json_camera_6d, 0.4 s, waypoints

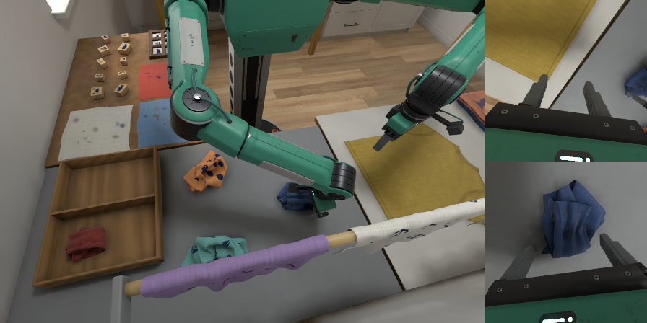R 211 119 736, -9 35 93, -22 -92 32, 107. L 432 -60 683, -3 52 85, -83 47 -31, 60. Base. Camera 719, 3 -52 -85
{"right": {"position": [0.211, 0.119, 0.736], "rotation": [-0.970, 0.181, -0.160, -0.224, -0.921, 0.319], "gripper": 0.107}, "left": {"position": [0.432, -0.060, 0.683], "rotation": [0.561, 0.717, -0.414, -0.827, 0.466, -0.313], "gripper": 0.060}, "base": [0.000, 0.000, 0.000]}

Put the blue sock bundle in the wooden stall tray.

{"right": {"position": [0.208, 0.112, 0.750], "rotation": [-0.970, 0.181, -0.159, -0.228, -0.906, 0.356], "gripper": 0.107}, "left": {"position": [0.431, -0.060, 0.683], "rotation": [0.561, 0.717, -0.414, -0.827, 0.467, -0.313], "gripper": 0.060}, "base": [0.000, 0.000, 0.000]}
